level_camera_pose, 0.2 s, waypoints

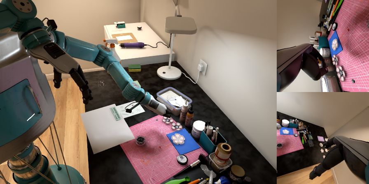R -182 311 420, 0 100 0, 87 0 -50, 96, tips 15 -12 123, 21 106 124, 4 106 125. L 134 660 690, 47 78 41, -76 12 64, 0, tips 18 -38 106, 19 -53 107, 6 -44 69. Camera 754, 0 60 80, 100 0 0
R454578355500600500587500450096t500500500i500500500m500500500 L534665422547578541424512564000t500500500i500500500m500500500

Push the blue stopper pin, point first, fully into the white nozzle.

R455578355 L539656426567561542438516577000t500499499i500501499
